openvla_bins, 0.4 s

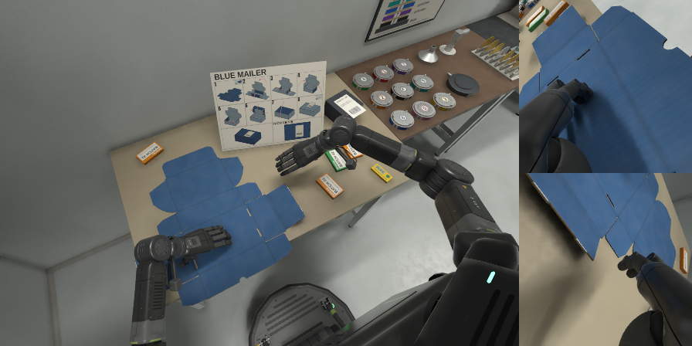R 150 -38 962, -5 13 99, -88 46 -11, 96, tips 15 -36 107, 21 130 107, 4 131 108, -13 131 105, -31 125 83. L -173 265 873, 1 49 87, -89 40 -22, 96, tips 15 37 105, 21 -130 107, 5 -131 108, -13 -131 104, -31 -125 83. Base. Camera 885, 1 -51 -86

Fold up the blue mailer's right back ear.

85 157 147 128 128 128 255 128 128 128 128 128 128 128 128 128 128 128 128 128 128 128 128 128 128 128 128 128 255 128 128 128 128 128 128 128 129 127 128 128 128 128 128 128 128 128 128
